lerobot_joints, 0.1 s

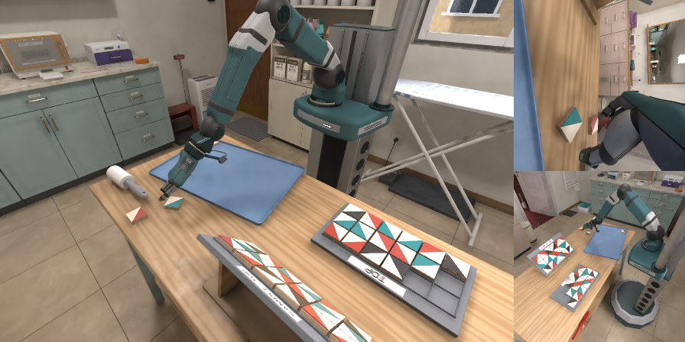R joints 1 48 101 -20 -54, 718 -27 61, 41 -49 -77, 77 64 0, 40, tips 15 9 125, 15 85 126, 6 43 74. Torso joints 630. Base. Camera 853 616 554, -48 -66 -58, -80 60 -1
{"j1.pos": 0.7, "j2.pos": 47.7, "j3.pos": 100.6, "j4.pos": -20.4, "j5.pos": -54.0, "grip.pos": 41, "thumb_x.pos": 15.2, "thumb_y.pos": 9.2, "thumb_z.pos": 124.6, "index_x.pos": 14.8, "index_y.pos": 84.5, "index_z.pos": 125.6, "middle_x.pos": 6.3, "middle_y.pos": 43.4, "middle_z.pos": 74.0, "t1.pos": 630.0, "forward.pos": 0.0, "left.pos": 0.0, "turn_left.pos": 0.0}

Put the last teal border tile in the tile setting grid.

{"j1.pos": 0.5, "j2.pos": 48.9, "j3.pos": 100.7, "j4.pos": -21.6, "j5.pos": -54.2, "grip.pos": 41, "thumb_x.pos": 15.1, "thumb_y.pos": 9.4, "thumb_z.pos": 124.6, "index_x.pos": 14.8, "index_y.pos": 84.7, "index_z.pos": 125.6, "middle_x.pos": 6.3, "middle_y.pos": 43.5, "middle_z.pos": 74.1, "t1.pos": 629.9, "forward.pos": 0.0, "left.pos": 0.0, "turn_left.pos": 0.0}
